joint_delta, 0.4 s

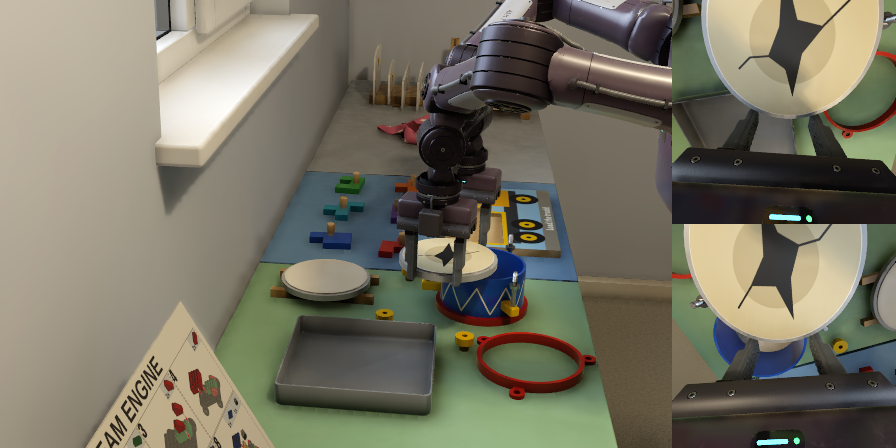R joints 106 41 -116 116 -72 4 87, 415 -165 128, -1 -1 -100, 97 -24 0, 60. L joints 103 8 -112 92 -70 12 70, 454 -7 128, 0 1 -100, -97 24 0, 60. Torso joints 685. Base. Camera 431 1383 745, 12 -92 -36, -99 -13 1

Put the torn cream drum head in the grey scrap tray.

R465340509334531533452499 L494588464482519495447499 B500500500
